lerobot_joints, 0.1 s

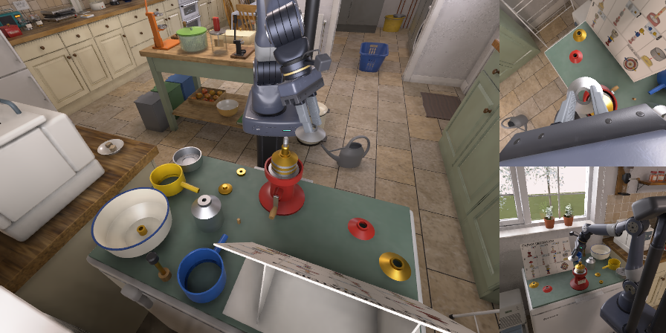R joints -9 15 92 22 56 124, 492 137 317, 25 36 -90, 82 -57 0, 29. Torso joints 580. Base. Camera 991 58 645, -71 -12 -69, -12 99 -5
{"j1.pos": -8.5, "j2.pos": 15.1, "j3.pos": 91.8, "j4.pos": 22.4, "j5.pos": 56.5, "j6.pos": 123.6, "grip.pos": 27, "t1.pos": 580.0, "forward.pos": 0.0, "left.pos": 0.0, "turn_left.pos": 0.0}

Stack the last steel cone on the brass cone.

{"j1.pos": -2.2, "j2.pos": 13.8, "j3.pos": 93.6, "j4.pos": 23.8, "j5.pos": 58.5, "j6.pos": 116.9, "grip.pos": 0, "t1.pos": 580.0, "forward.pos": 0.0, "left.pos": 0.0, "turn_left.pos": 0.0}
